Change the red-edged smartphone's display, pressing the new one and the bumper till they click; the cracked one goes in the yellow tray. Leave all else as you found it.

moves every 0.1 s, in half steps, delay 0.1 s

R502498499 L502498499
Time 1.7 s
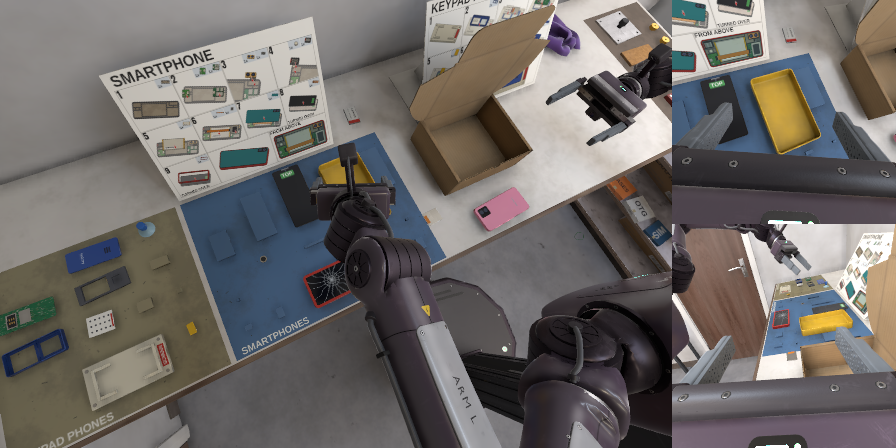C572 R628632348412511453455512588110e740637320 L515640312508573568599488501110e538574194

B500502500
B498509501
B497518501
R496498493 L496500493 B495527501
B493535502
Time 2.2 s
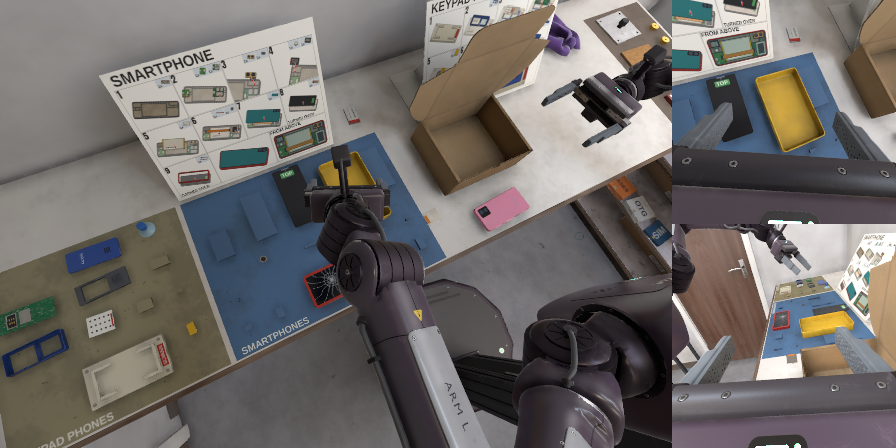C572 R624632347412511453454512588110e736637319 L511639310508573567599488501110e535574192

B492543503
B491549503
B490554503
B490557504
B489561504
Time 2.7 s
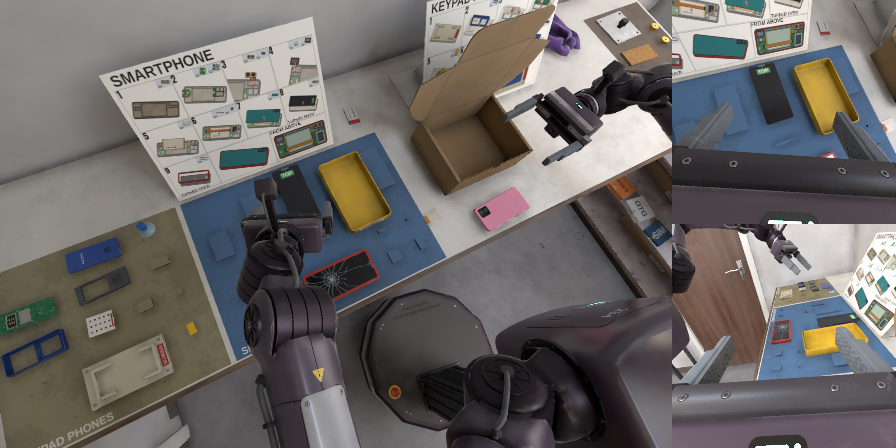C572 R598632334413511452453512588110e713637309 L486639297508573568599488502110e513574180

B488563504
B488563504
B489562504
B489560504
B490556504
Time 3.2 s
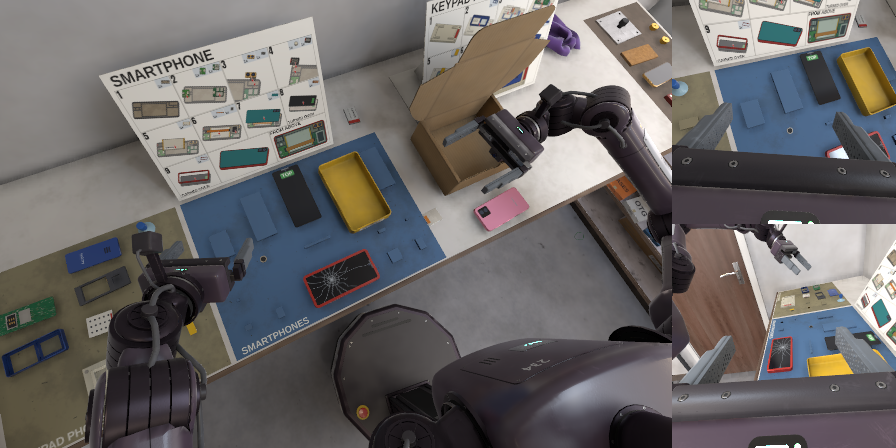C572 R561632316414512451452512587110e674637292 L450640277507573568599488504110e476574159

B491552503
B492546503
B493540502
B494532502
B495524501
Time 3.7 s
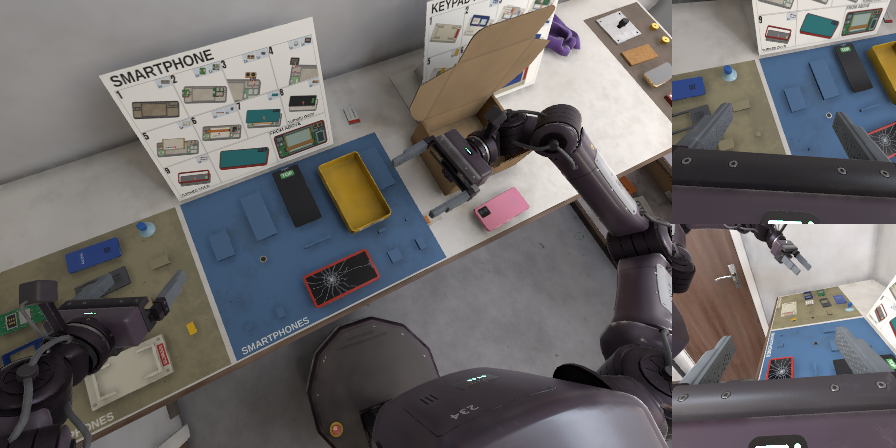C572 R538632305414512450451512586110e651637281 L427640264506573568599487505110e455574147

B497515501
hold
hold
hold
hold
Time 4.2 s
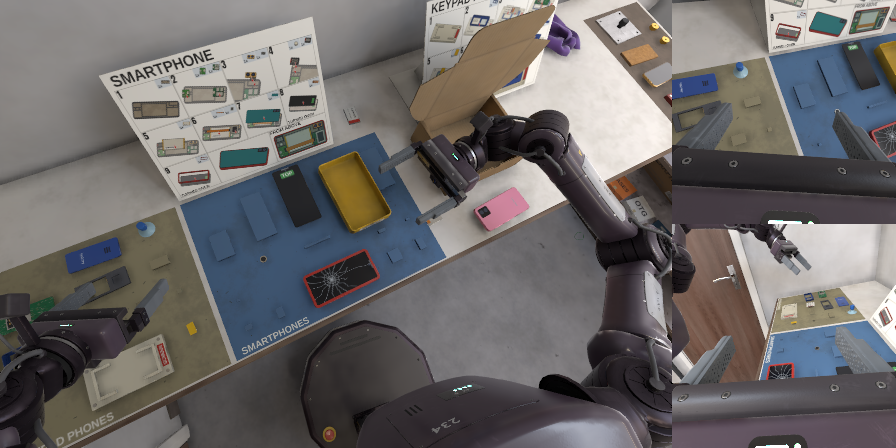C572 R535632303414511450451512586110e648637280 L424639263506573568599488505110e452574145

hold
hold
hold
hold
hold
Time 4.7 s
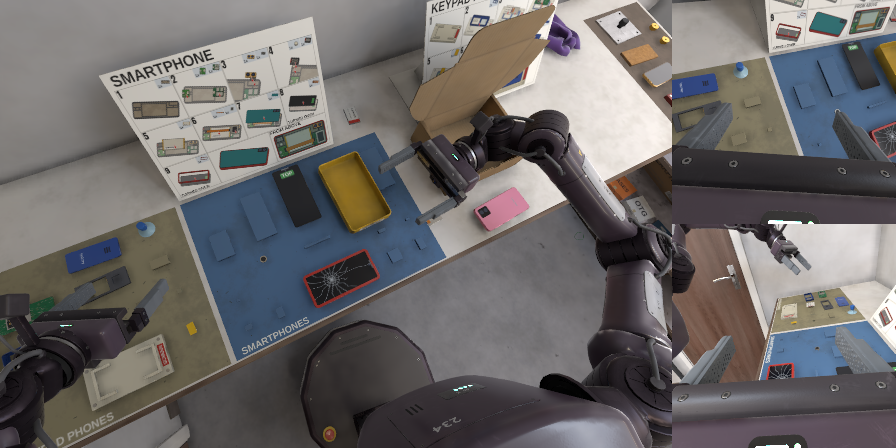C572 R535632303414511450451512586110e648637280 L424640262506573568599488505110e452574145

R504496498 L504494498
R501484497e498486501 L501484497e497486504
R501468497e496468502 L501470497e496470505
R503456496e496458502 L501456497e496460505
R504448498e497456504 L504448498e499456503
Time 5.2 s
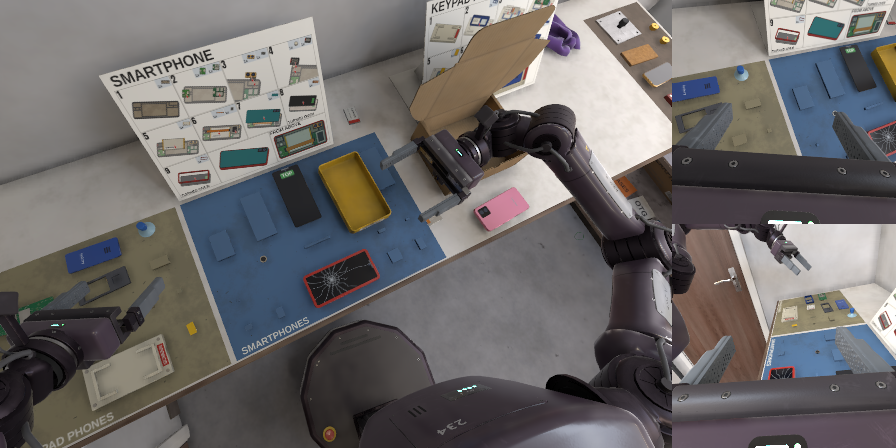C572 R535627303414511450451512586110e648633280 L424635262506573568599488505110e452570145

R502450499e497456504 L504448498e499458503
R502458499e496458502 L502456499e496460505
R502458499e496458502 L502458499e496460505
R502458499e498460501 L502460499e496460505
R503460496e498460501 L504460498e497462504
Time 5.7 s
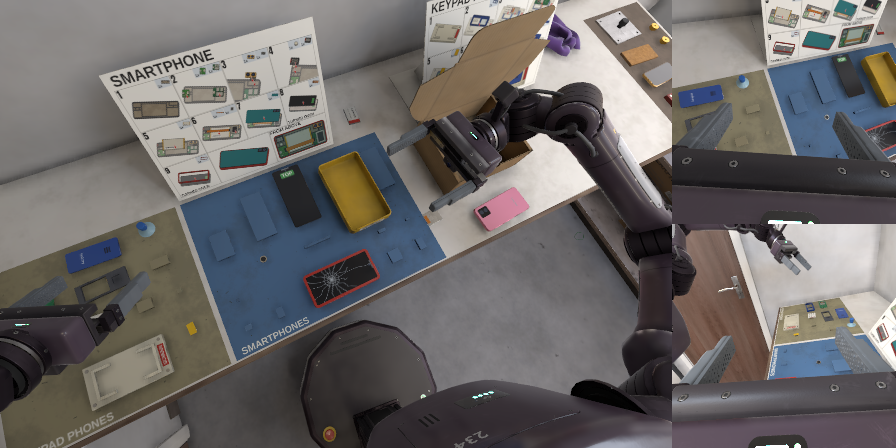C572 R535614303414511450451512586110e648622280 L424622262506573568599488505110e452559145

R503464496e498462501 L504462498e496462505
R504472498e498464501 L501470497e493464504
Re498478501 L501486497e491478505
hold
hold
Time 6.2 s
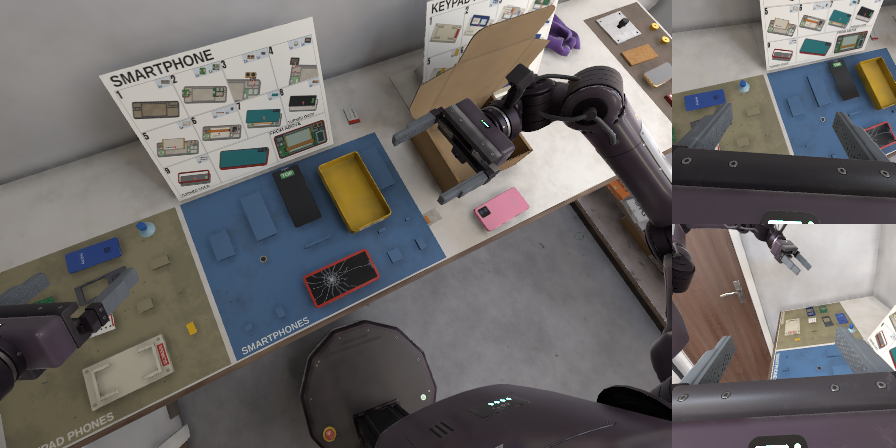C572 R535608303414511450451512586110e648612280 L424615262506573568599488505110e451549145

R501496497
hold
R503498496500500500488 L504498498500500500460
R501514493503500496500 L518508499500506500460
R497534486507500492500 L535522501501514502460
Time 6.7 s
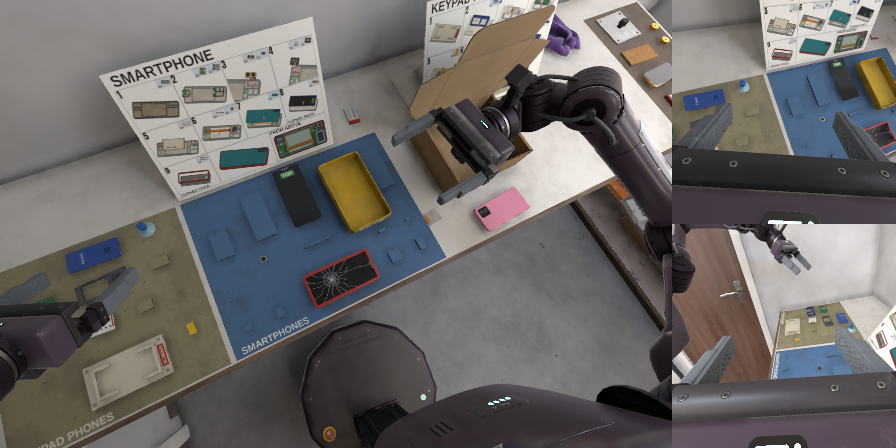C572 R535608303414512450451512586110e648612280 L424616262506573568599488504110e452549145

R495556478509500488500 L555538504504522503500
R494576472514502483500 L572550507504528503460
R492588468516502480500 L581558506504532503460
R492594464516500480500 L585562506504536503460
R492596464518500479500 L585564506502536504460
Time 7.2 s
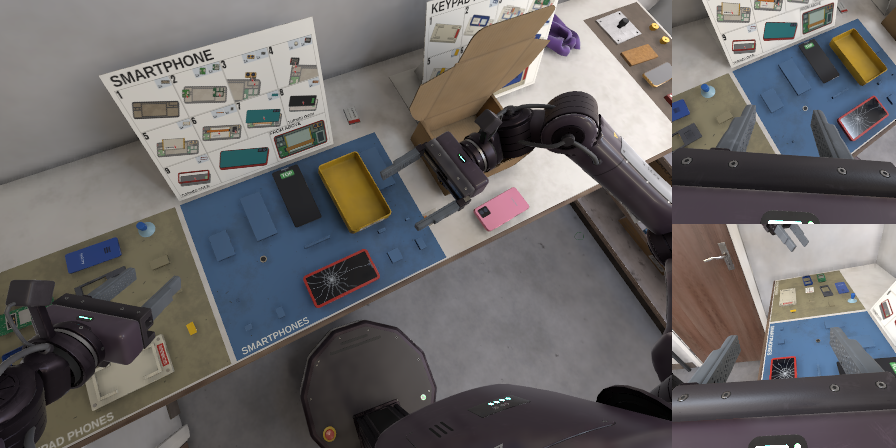C572 R532631295418532453453508588098e649613278 L444630265524572566597491476046e446553148

R491596466517502477500 L587564505502536504460
R491596466517502477500 L589564504504536503469
R493596465517502477500 L587564505504536503500
R493596465518502479500 L587562505504536503500
R493594465516500480500 L586562503504536503500
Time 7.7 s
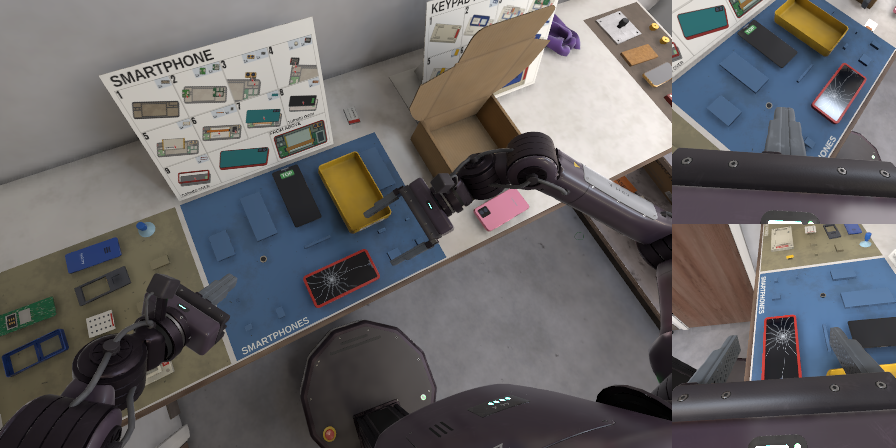C572 R530655287425554461456504590098e648616278 L465647266541571557584494447000e437560157

R494584469515500481500 L586564503502536504500
R495574473513502482500 L586564503502536504500
R496554480511502487500 L584564504504536503500
R500534487507500492500 L582562503504534503500
R501516493504500495500 L578556501502532504500
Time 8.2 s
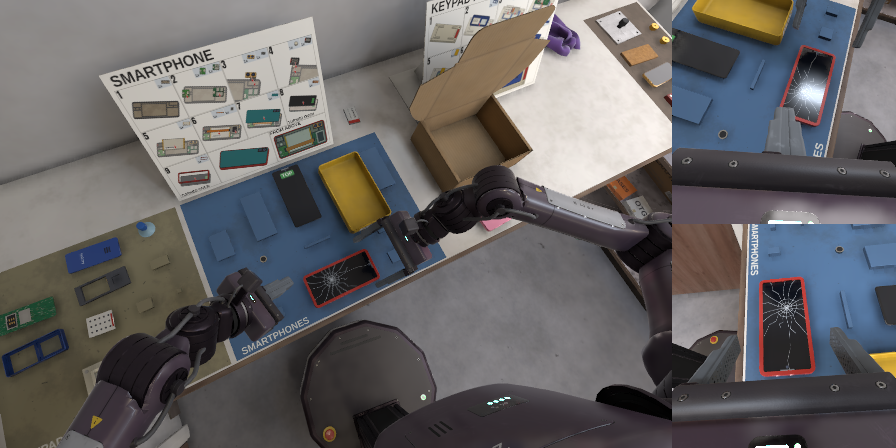C572 R527675280435569469457500590098e644621278 L489666268557571542561498421000e426590169

R503504496 L572550502502530504500
L556538502502522504500
L536524499501514502500
L517512498
L506502499500502500500
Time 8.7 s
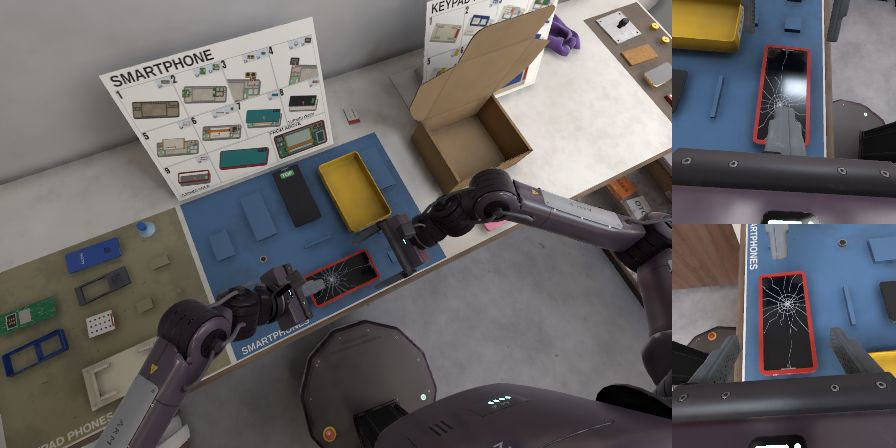C572 R528677280436570469457500590098e643622279 L503677268563571531543500410000e429617179

hold
R502500499
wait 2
L501498497
R503498496
hold
L501498497
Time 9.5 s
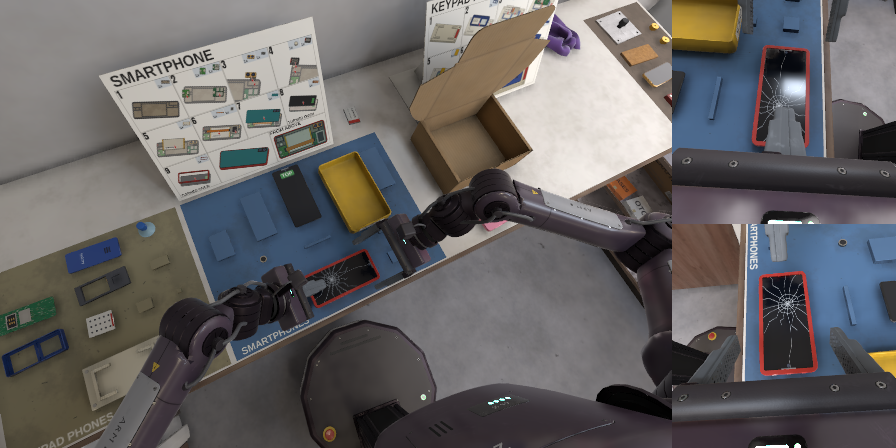C572 R528677280436570469457500590098e643622278 L503677268563571530543500410000e429617180

hold
hold
R489508492 L516512505
R474520487 L530526513
R463530482 L535534518
R455536479 L535536518
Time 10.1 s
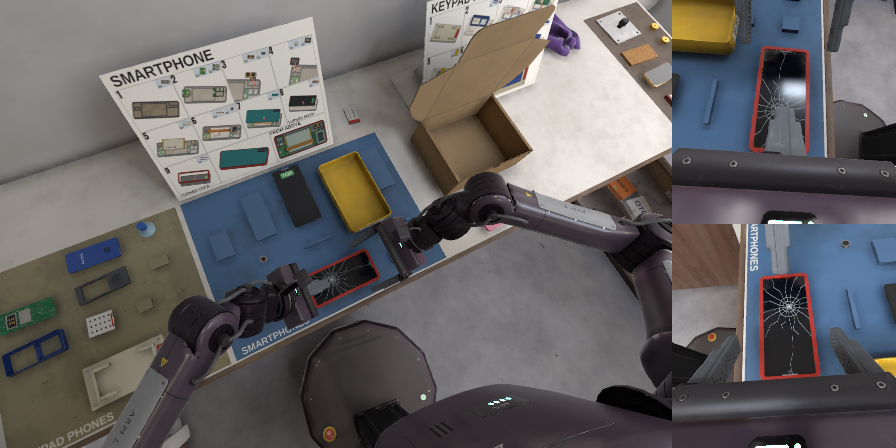C572 R525679278436570469457500590098e641624279 L507680270564571530543500410000e431621182

R460536481501500497500 L527532512
R469532485 L516526505
R480526488 L509522500
R488522491 L506520499
hold
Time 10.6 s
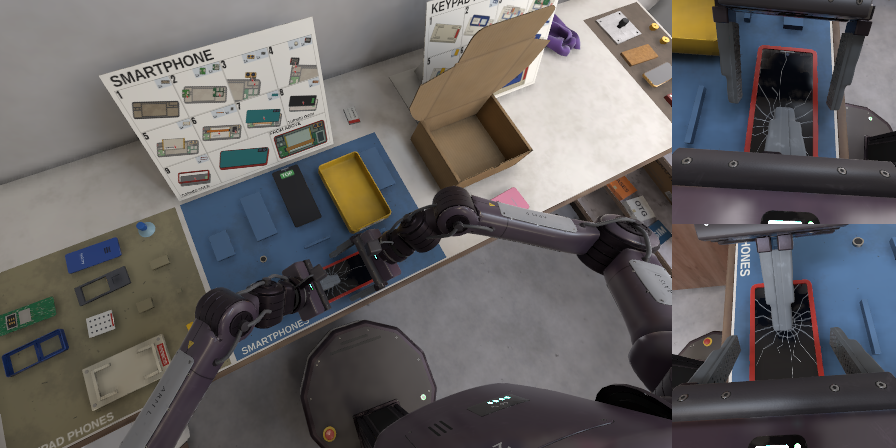C572 R514689274437571469456500590098e631630280 L512689273564571530543500410000e435630186

R501502497 L502506499
L502506499500500500500
hold
hold
hold
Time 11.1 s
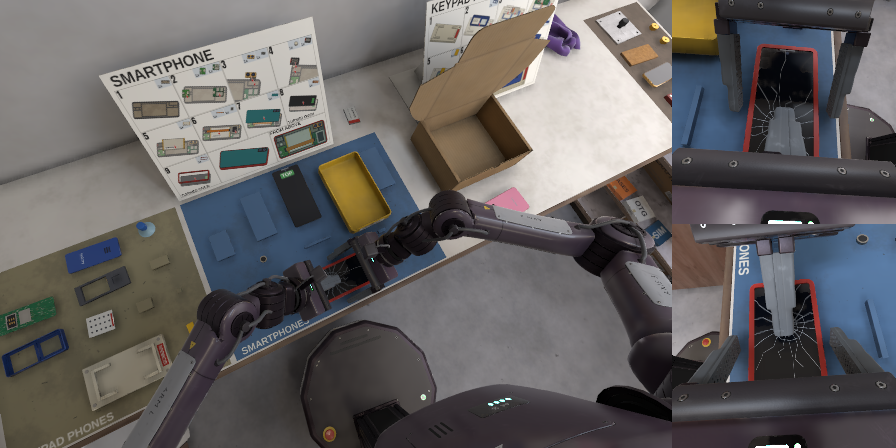C572 R514690274436571469457500590098e631630280 L513689273564570531543500410000e435630186

hold
R501498502
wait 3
R502498499500500500460
R502498499500500500460
R502498499500500500460
hold
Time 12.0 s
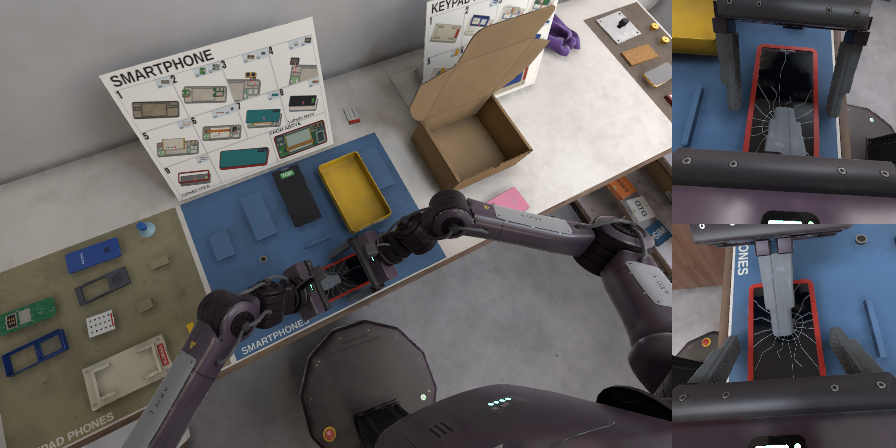C572 R514690274437571469457500590098e630630280 L513689273564570531543500410000e435630186

R502500499500500500460
R502500499500500500490
R502494499500500500490
R502486499500500500490
R502476499
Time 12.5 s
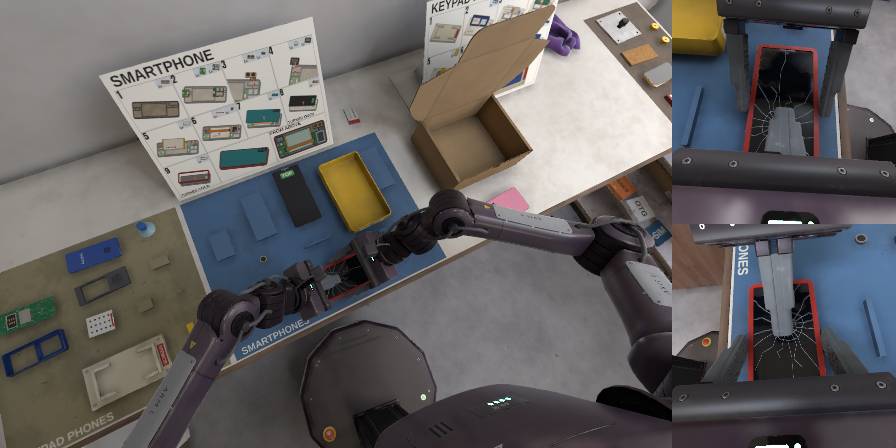C572 R514689274437571469457500590079e630630280 L513689273564570531543500410000e435630186

R504476498
R502484499 L499498498
R500492500 L495484496
L489468492
L480458488
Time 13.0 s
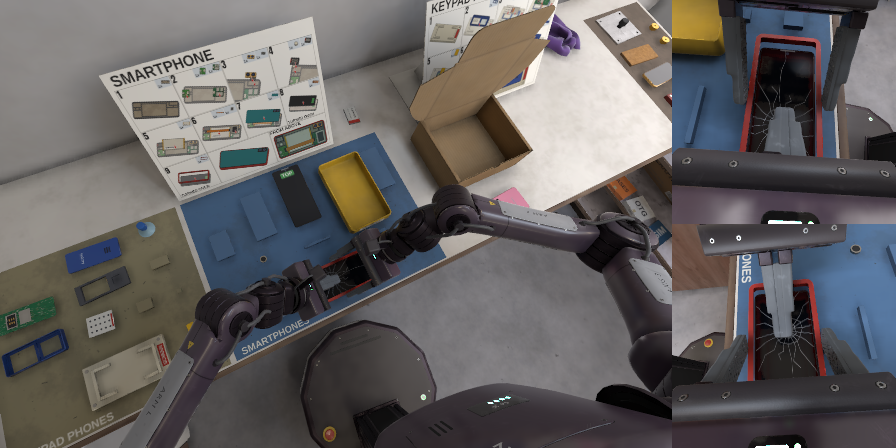C572 R514685274437571469457500590079e631629281 L512687273564571530543500410000e434629186

L476460486
L482470487
L491484491
L498492496
hold
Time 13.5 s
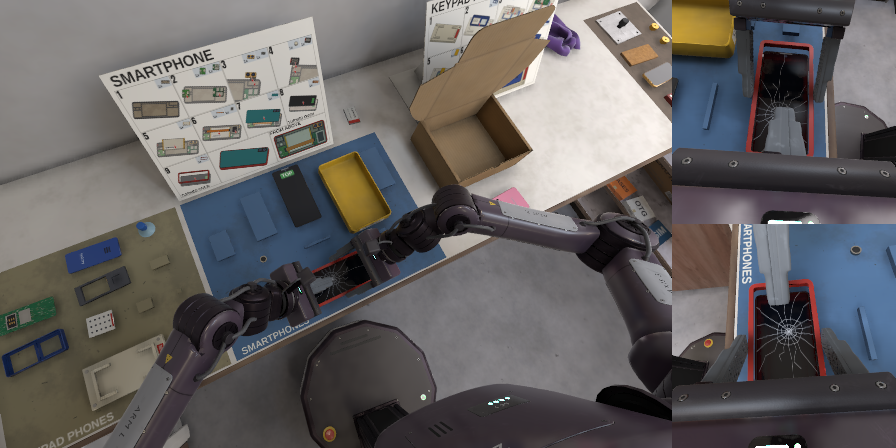C572 R514685274437571469457500590079e631629281 L507679270564571530543500410000e431621182

hold
L502500499
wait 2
L502500499
R503498496
hold
R502500499
hold
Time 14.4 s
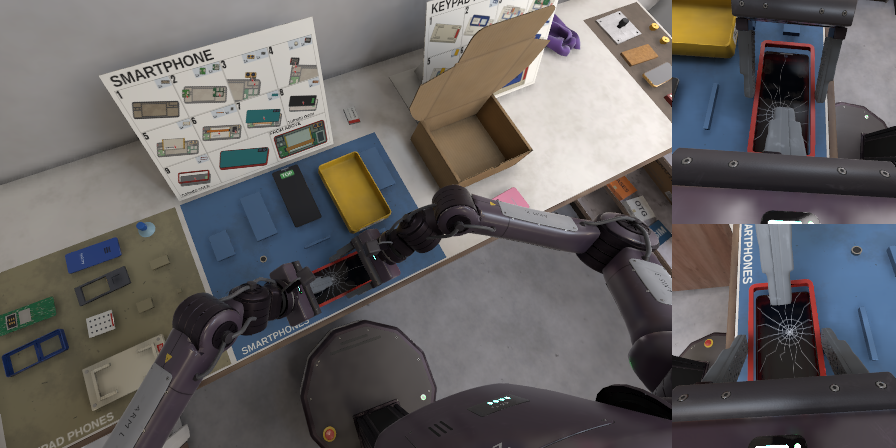C572 R514685274437571469457500590079e631629281 L507679270564571530543500410000e431622182

R504496500 L500496500500498500540
R515486503 L488484502500496500500
R533476510 L471474505500494500500
R558480519 L446472509502488499500
R580490525 L422476515502482499500
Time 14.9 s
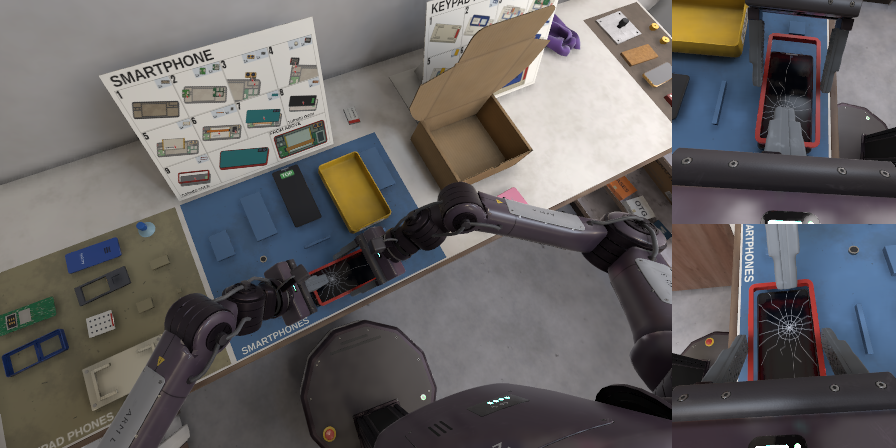C572 R517682275437571470457500590079e634627281 L503676271563571532546500411000e430619181

R594496531 L406486519502478499500
R601498534 L398494521502476499500
R601500534 L396498522502474499500
R598500533 L393498522502474499500
R589508529 L393500522502476499500
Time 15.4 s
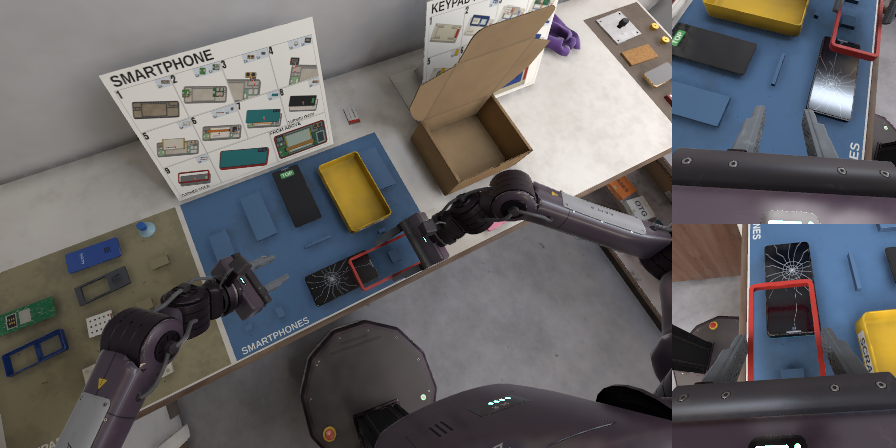C572 R542681284437571470457500590079e653618273 L478673277555569546563501423040e426605173

R574516523 L393500522502476499500
R547526515 L393500522502476499500
R522532506 L392498520502474499500
R507530501 L394498519502474499500
R504524498 L394498519502476499500
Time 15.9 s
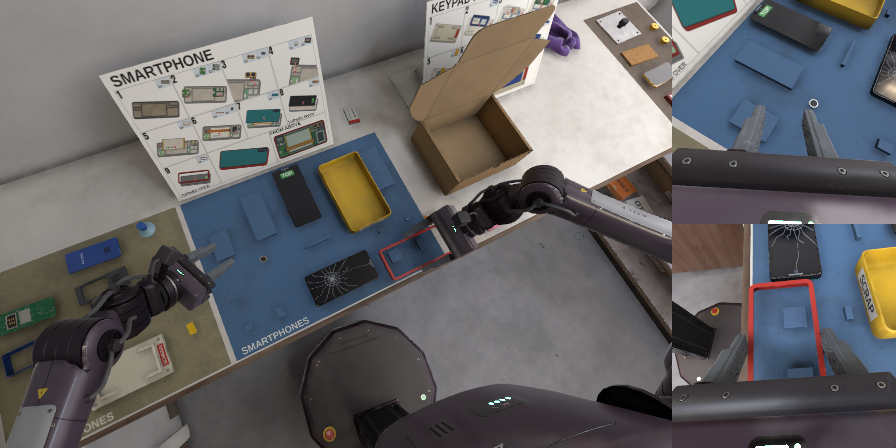C572 R559686289437571469456500590079e660613268 L448673284544568559580500439040e426600171

R501514497 L395498521503476501500
R502504499 L394498519503474501500
L394498519502474499500
L396498518500476500500
L405502518500478500500
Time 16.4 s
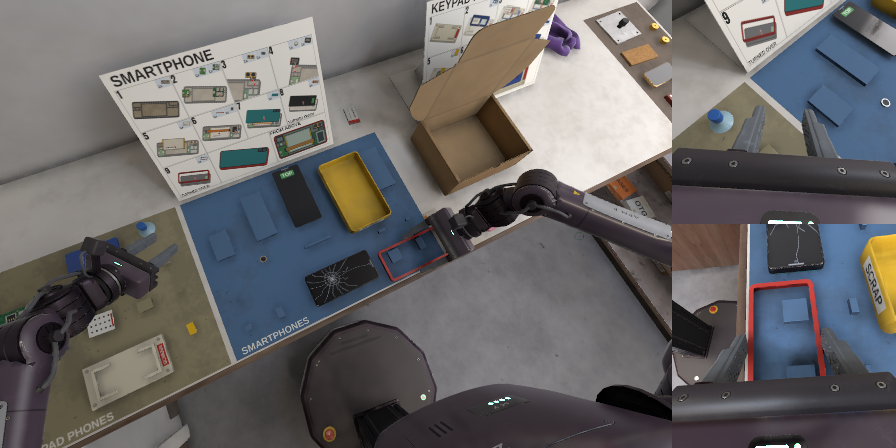C572 R559690289437571469457500590079e660614268 L417673290530567568592500460040e426605174

L419506514502480499500
L444512510500486500500
L466512505501492502500
L485508501501496502500
hold
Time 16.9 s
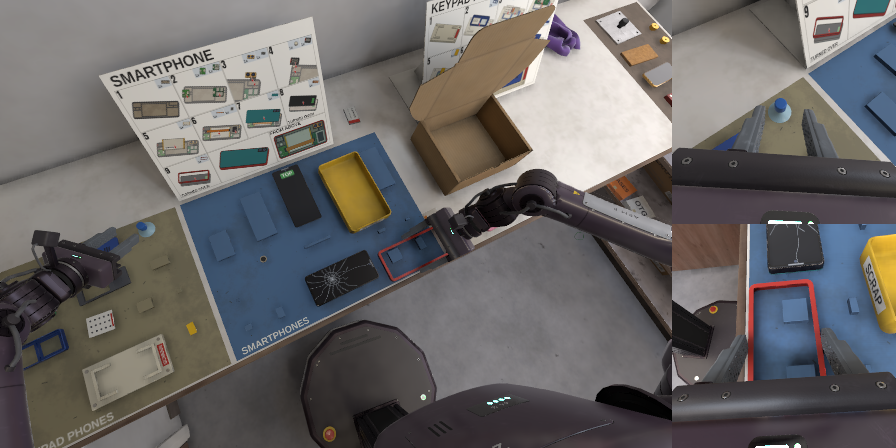C572 R559690290437571469457500590079e660614268 L397676294519566573597500474040e427612183

hold
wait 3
L504496498
L505494497
hold
hold
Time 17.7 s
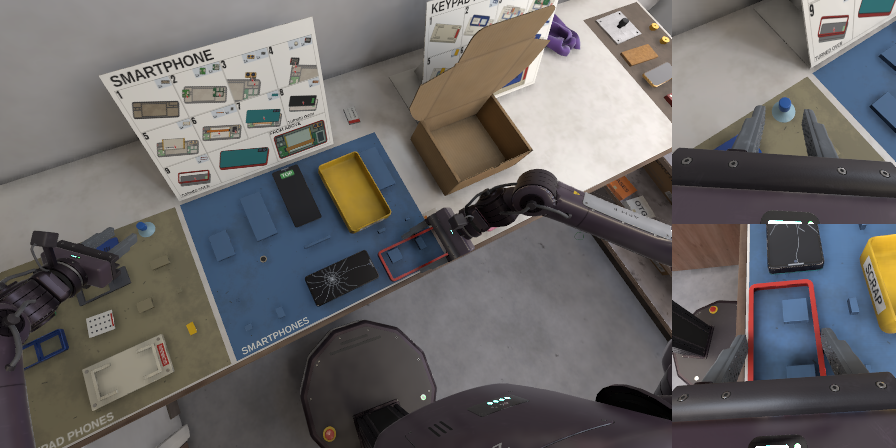C572 R559690290437571469457500590079e660614268 L397676294519566573597500475040e427611182

hold
R502500499500500500512
hold
hold
hold
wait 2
